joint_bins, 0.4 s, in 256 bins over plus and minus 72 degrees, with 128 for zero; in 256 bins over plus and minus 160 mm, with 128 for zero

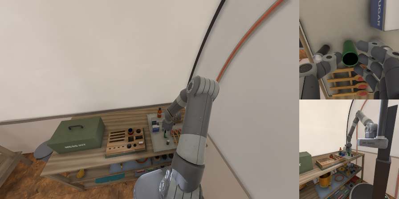R joints 38 44 20 117 -43 28 19, 494 -166 95, 0 0 -100, 96 -28 0, 32, tips 0 -26 175, 30 23 177, 0 29 178, -30 23 177. Torso joints 841. Base. Camera 23 133 959, 74 -21 -64, -27 -96 0

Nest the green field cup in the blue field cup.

130 113 137 131 135 142 121 29 128 128 128 128 128 128 128 128 128 128 128 128 128 128 128 128
